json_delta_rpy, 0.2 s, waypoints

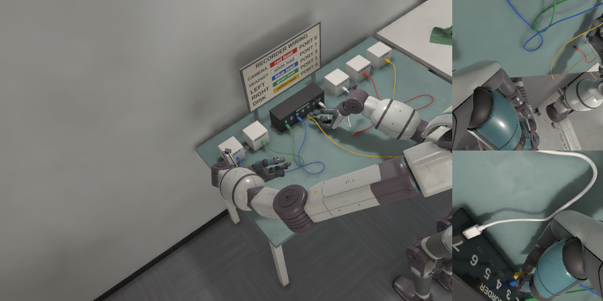R 738 103 63, 83 53 -20, -24 1 -97, 0, tips 25 46 153, 24 71 155, 9 56 79. L 537 425 215, -49 -77 41, 18 37 91, 11, tips 21 -36 153, 23 -80 155, 9 -54 93. Base. Camera -248 924 1560, 58 -21 -79, -55 -81 -19

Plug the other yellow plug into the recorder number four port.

{"right": {"position": {"x": 17.5, "y": 2.6, "z": -11.8}, "rotation": {"roll": -0.4, "pitch": 2.1, "yaw": -1.0}, "thumb": {"thumb_x": 0.4, "thumb_y": 6.9, "thumb_z": -1.9}, "index": {"index_x": 1.1, "index_y": -7.2, "index_z": -2.0}, "middle": {"middle_x": 0.0, "middle_y": 0.0, "middle_z": 0.1}}, "left": {"position": {"x": 0.0, "y": 0.0, "z": -0.1}, "rotation": {"roll": -0.2, "pitch": 0.0, "yaw": 0.2}, "thumb": {"thumb_x": 0.4, "thumb_y": -0.5, "thumb_z": -0.1}, "middle": {"middle_x": 0.0, "middle_y": 0.1, "middle_z": -0.3}}, "base": {"forward": 0.0, "left": 0.1, "turn_left": 0.0}}
